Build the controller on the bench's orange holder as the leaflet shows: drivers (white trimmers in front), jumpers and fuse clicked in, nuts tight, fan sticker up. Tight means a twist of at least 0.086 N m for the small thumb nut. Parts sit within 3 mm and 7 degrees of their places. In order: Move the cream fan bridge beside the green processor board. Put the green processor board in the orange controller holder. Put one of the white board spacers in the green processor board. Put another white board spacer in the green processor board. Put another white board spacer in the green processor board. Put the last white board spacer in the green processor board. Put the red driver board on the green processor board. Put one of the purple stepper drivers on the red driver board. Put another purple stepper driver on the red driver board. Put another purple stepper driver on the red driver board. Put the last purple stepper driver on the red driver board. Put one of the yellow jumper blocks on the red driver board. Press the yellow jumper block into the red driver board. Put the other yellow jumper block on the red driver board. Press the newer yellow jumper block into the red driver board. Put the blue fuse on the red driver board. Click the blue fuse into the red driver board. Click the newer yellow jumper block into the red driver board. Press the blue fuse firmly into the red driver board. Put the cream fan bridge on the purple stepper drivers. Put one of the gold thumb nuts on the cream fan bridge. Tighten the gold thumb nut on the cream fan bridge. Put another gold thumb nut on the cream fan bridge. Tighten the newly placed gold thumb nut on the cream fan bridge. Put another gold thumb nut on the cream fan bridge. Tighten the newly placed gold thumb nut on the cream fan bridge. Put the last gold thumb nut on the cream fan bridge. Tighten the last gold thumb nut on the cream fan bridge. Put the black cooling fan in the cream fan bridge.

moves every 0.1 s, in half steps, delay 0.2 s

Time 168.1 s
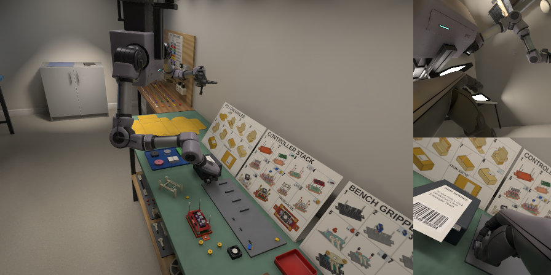C526 R516675487498599510594498534003t515533624i521559626m505543574r489540566l473538560e417627492 L510579596564482425575539554096t515512623i526395624m505394625r484394622l460398603e443601705

R500500500t501510497i499489495m500500498r500500498l500500498
R500492500t502517493i498482491m500500497r500500497
R500482498500498500500t502519493i498481491m500500497l500500497
R497484488500492500500i498480491m500500497r500500497
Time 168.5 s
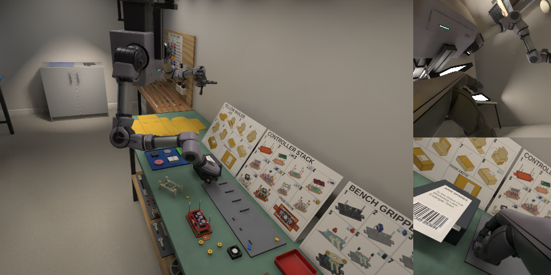C526 R516674487498599510594498534001t515534624i521557626m505544573r489540566l473538559e417627492 L510579596564482425575539554096t515512623i526395624m505394625r484394622l460398603e443601705

R493492479500482500500t504517494m500500497r500500497l500500498
R489498463500466500500i498479491m500500497l500500498
R483500446500452500500m500500497r500500497l500500498
R480498432500442500500
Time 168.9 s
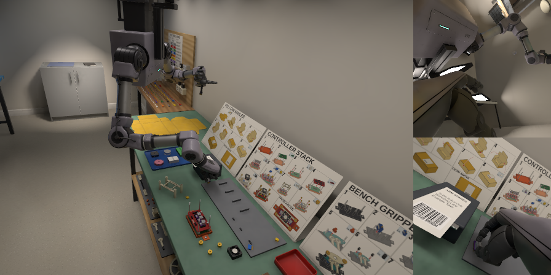C526 R515672485498599510591498541000t513536623i521558626m505544569r489540562l473538556e417625487 L510579596564482425575539554096t515512623i526395624m505394625r484394622l460398603e443601705

R479498426500436500500m500500497r500501497l500501498
R479498428502436500500
R480500434502440500500
R482502448500450500500t505517494m500501498r500501499l500501498
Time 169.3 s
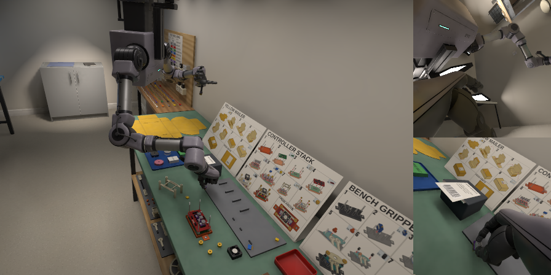C526 R511672471494600507567498574000t513536623i521557626m505544566r489540558l473538554e425617475 L510579596564482425575539554096t515512623i526395624m505394625r484394622l460398603e443601705

R488506465500466502500
R494512483500482502500
R497516492498492502500r500501499l500501499
hold
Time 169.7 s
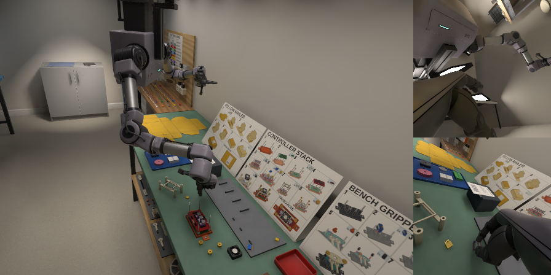C526 R507672459492600506537497593000t514536623i521557626m505544563r488542557l472539552e437612472 L510579596564482425575539554096t515512623i526395624m505394625r484394622l460398603e443601705

hold
hold
R500506498
R498510498
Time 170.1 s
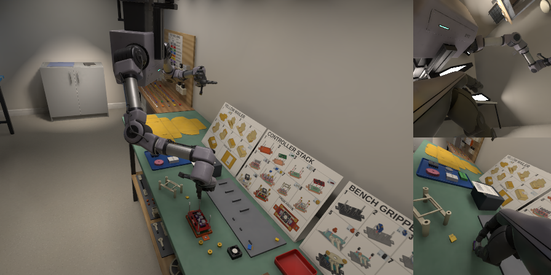C526 R507674458491599505533498594000t514536623i521557626m505545563r488543556l472540551e440612473 L510579596564482425575539554096t515512623i526395624m505394625r484394622l460398603e443601705

R500510498
R500508498t504513496i499484493
R500504500t501504499i499494498
Rt500499500i500501500
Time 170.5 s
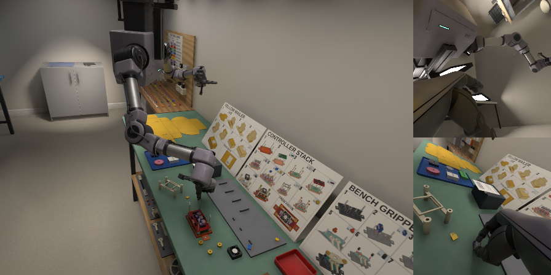C526 R507676458491599506533498594000t514536623i521557626m505545563r488543556l472540551e440612473 L510579596564482425575539554096t515512623i526395624m505394625r484394622l460398603e443601705

hold
Rt500499500i500501500
Ri500501500
Rt500497500i500503500
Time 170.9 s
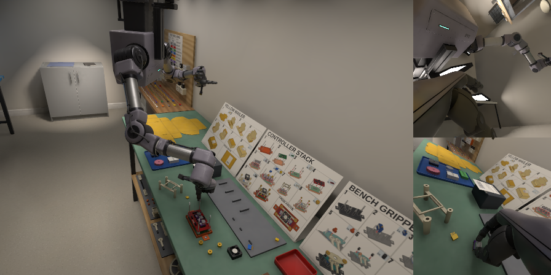C526 R507676458491599505533498594002t514534624i521559626m505545563r488543556l472540551e440612473 L510579596564482425575539554096t515512623i526395624m505394625r484394622l460398603e443601705

Rt500496500i500504500
Ri500504500m500500502r500499502l500499501
Rt501498500m500499506r500499505l500499504
Rm500500506r500499505l500499504
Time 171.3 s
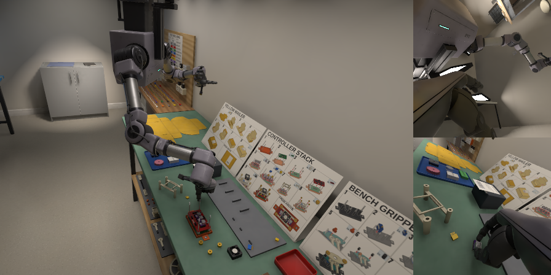C526 R507676458491599505533498594007t514531624i522562626m505545563r488542556l472540551e440612473 L510579596564482425575539554096t515512623i526395624m505394625r484394622l460398603e443601705

Rm500500506r500499506l500499505
Rt501499501m500500505r500499505l500499504
Rm500499504r500499504l500499504
Rm500499503
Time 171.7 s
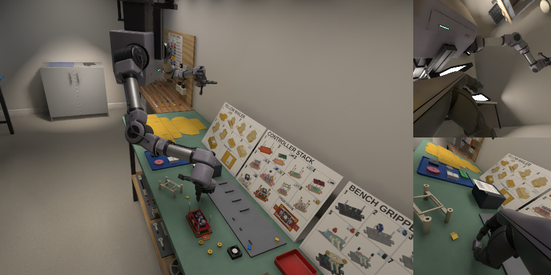C526 R507676458491599505533498594009t514530624i522564626m505544570r489541562l473538556e440612473 L510579596564482425575539554096t515512623i526395624m505394625r484394622l460398603e443601705

R500498500r500500501
R500488500m500500501r500500501l500500501
R500478500
R500476500500506500500
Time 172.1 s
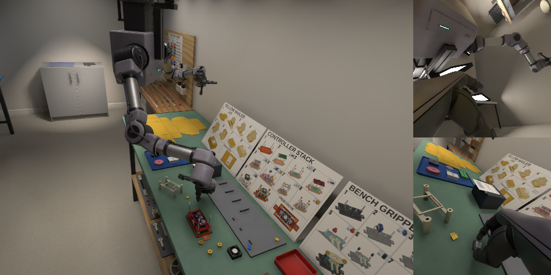C526 R507676458491599505533498594009t515529625i522564626m505543574r489540565l473538559e440612473 L510579596564482425575539554096t515512623i526395624m505394625r484394622l460398603e443601705

R498480500500516500500
R498488500502532502500
R496496500502546502500
R496500500502558502500
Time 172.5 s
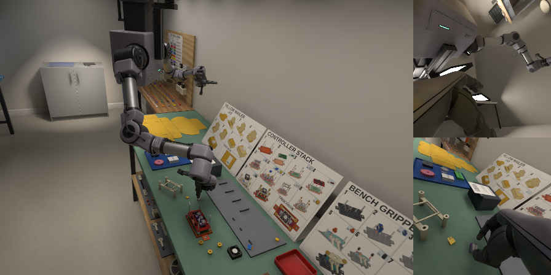C526 R507671458492599506541498591009t515529625i522564626m505543574r489540566l473538560e436612471 L510579596564482425575539554096t515512623i526395624m505394625r484394622l460398603e443601705

R494500501502566504500
R494500501502570502500
R496500500502572502500
R494502501502570502500
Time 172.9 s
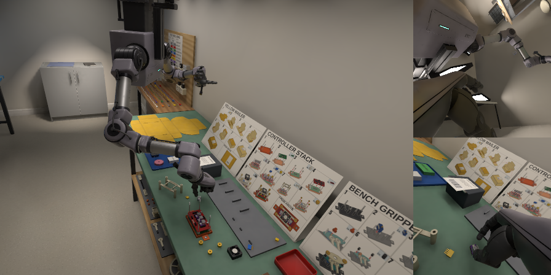C526 R506671458492599511576499565009t515529625i522564626m505543574r489540566l473538560e422610467 L510579596564482425575539554096t515512623i526395624m505394625r484394622l460398603e443601705

R496502500502570502500
R494500503502570500500
R494500503504570500500
R494502503504570500500
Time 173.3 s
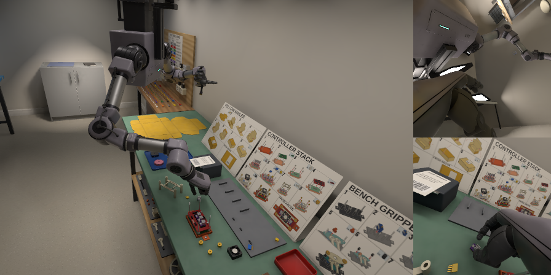C526 R505671458497599515598500517009t515529625i522564626m505543574r489540566l473538560e407608466 L510579596564482425575539554096t515512623i526395624m505394625r484394622l460398603e443601705

R496502502502570498500
R494502503502570498500
R494502503502572500500
R494500503502570500500
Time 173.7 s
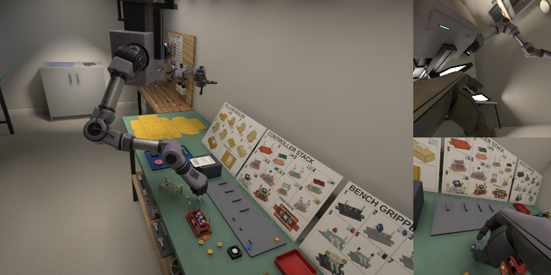C526 R504671459506598517594500466009t515529625i522564626m505543574r489540566l473538560e399613473 L510579596564482425575539554096t515512623i526395624m505394625r484394622l460398603e443601705

R496500502502572498500
R494502503502570498500
R495502505502570500500
R495502505502570500500
